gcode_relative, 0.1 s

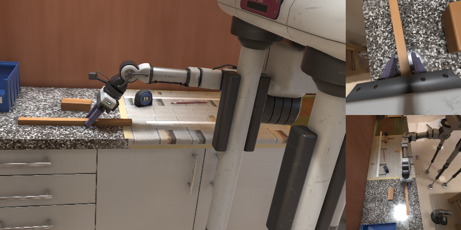R 646 457 19, 0 58 -82, 100 0 1, 41. Camera -533 463 542, 90 -23 -38, -21 -97 10

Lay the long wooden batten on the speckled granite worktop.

G91 G1 X0.0 Y0.0 Z0.0 A0.0 B0.0 C0.0 S43.5
